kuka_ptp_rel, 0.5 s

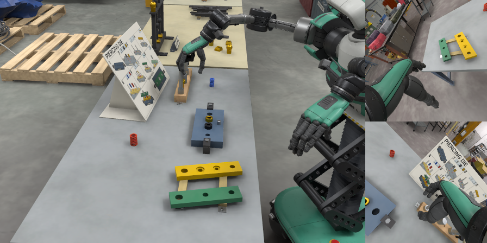R joints 107 50 -81 93 -115 80 -127, 638 -232 167, 0 1 -100, 98 -17 0, 48, tips 15 15 124, 23 79 125, 6 78 125, -10 40 66, -22 39 59. L joints 101 87 -64 114 77 -83 37, 498 397 214, 0 0 -100, -98 -19 0, 96, tips 15 12 123, 21 -106 124, 4 -106 125, -13 -107 122, -28 -104 102. Torso joints 174. Base. Camera 1046 1140 782, -23 -83 -51, -97 26 0

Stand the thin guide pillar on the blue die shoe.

R: PTP_REL {A1 -0.53, A2 4.18, A3 2.66, A4 -9.45, A5 6.29, A6 -5.02, A7 -19.18}
R: GRIP(48.0)
L: PTP_REL {A1 -0.01, A2 0.06, A3 -0.01, A4 -0.01, A5 0.03, A6 0.05, A7 -0.04}
